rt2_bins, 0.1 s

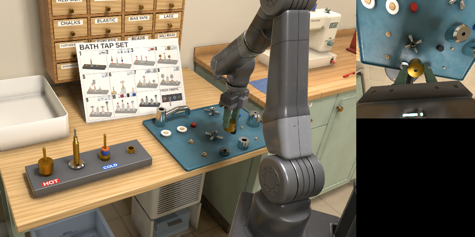R 264 -367 104, -1 -1 -100, -41 -91 1, 40. Camera 158 769 760, 22 -83 -51, -95 -30 9

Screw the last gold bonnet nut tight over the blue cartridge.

0 142 140 131 128 128 136 185
